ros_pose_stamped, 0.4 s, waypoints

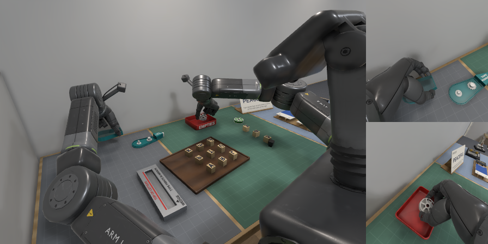R 697 -238 44, 38 3 -92, 11 -99 1, 20, tips 15 23 124, 15 71 125, 6 45 63, -10 42 56, -22 42 51. L 772 132 64, -5 -31 -95, -99 17 0, 35, tips 15 -22 124, 23 -71 125, 6 -74 125, -10 -43 56, -22 -41 51. Base. Camera 88 328 418, 72 -54 -44, -61 -79 -2
right_pose: {position: {x: 0.6965, y: -0.2378, z: 0.0444}, orientation: {x: -0.979, y: -0.055, z: -0.196, w: 0.007}}
right_gripper: {position: 0.0200}
right_thumb: {thumb_x: 0.0149, thumb_y: 0.0230, thumb_z: 0.1237}
right_index: {index_x: 0.0152, index_y: 0.0710, index_z: 0.1248}
right_middle: {middle_x: 0.0061, middle_y: 0.0449, middle_z: 0.0629}
right_ring: {ring_x: -0.0099, ring_y: 0.0422, ring_z: 0.0561}
right_little: {little_x: -0.0219, little_y: 0.0418, little_z: 0.0512}
left_pose: {position: {x: 0.7723, y: 0.1323, z: 0.0638}, orientation: {x: 0.637, y: -0.754, z: 0.104, w: 0.120}}
left_gripper: {position: 0.0350}
left_thumb: {thumb_x: 0.0152, thumb_y: -0.0223, thumb_z: 0.1240}
left_index: {index_x: 0.0234, index_y: -0.0711, index_z: 0.1250}
left_middle: {middle_x: 0.0058, middle_y: -0.0736, middle_z: 0.1250}
left_ring: {ring_x: -0.0104, ring_y: -0.0434, ring_z: 0.0562}
left_little: {little_x: -0.0218, little_y: -0.0415, little_z: 0.0507}
base: {forward: 0.0000, left: 0.0000, turn_left: 0.000}

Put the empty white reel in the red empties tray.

right_pose: {position: {x: 0.6969, y: -0.2379, z: 0.0243}, orientation: {x: -0.979, y: -0.058, z: -0.197, w: 0.011}}
right_gripper: {position: 0.0052}
right_thumb: {thumb_x: 0.0153, thumb_y: 0.0344, thumb_z: 0.1213}
right_index: {index_x: 0.0166, index_y: 0.0591, index_z: 0.1222}
right_ring: {ring_x: -0.0094, ring_y: 0.0410, ring_z: 0.0572}
right_little: {little_x: -0.0215, little_y: 0.0418, little_z: 0.0513}
left_pose: {position: {x: 0.7719, y: 0.1322, z: 0.0643}, orientation: {x: 0.637, y: -0.754, z: 0.105, w: 0.120}}
left_gripper: {position: 0.0200}
left_thumb: {thumb_x: 0.0175, thumb_y: -0.0521, thumb_z: 0.1142}
left_index: {index_x: 0.0224, index_y: -0.0576, index_z: 0.1215}
left_middle: {middle_x: 0.0054, middle_y: -0.0580, middle_z: 0.1199}
left_ring: {ring_x: -0.0106, ring_y: -0.0436, ring_z: 0.0562}
left_little: {little_x: -0.0214, little_y: -0.0415, little_z: 0.0506}
base: {forward: 0.0005, left: 0.0000, turn_left: 0.000}
